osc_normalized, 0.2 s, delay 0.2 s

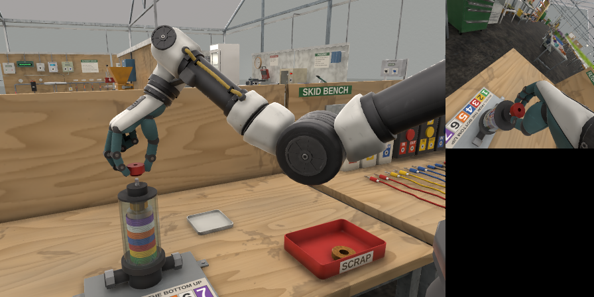R 618 -212 237, 0 0 -100, 61 79 0, 26, tips 15 27 124, 24 67 125, 6 68 125, -10 43 56, -22 42 51. Base. Camera 227 232 413, 41 -88 -24, -91 -41 -1

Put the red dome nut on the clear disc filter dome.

[-0.003, -0.002, -0.025, 0.000, 0.000, 0.000, 0.78, 0.000, 0.000, 0.000, 0.000, 0.000, 0.000, 0.000, 0.000, 0.000, 0.000, 0.000, 0.000, 0.000, 0.000, 0.000, 0.000, 0.000, 0.000]
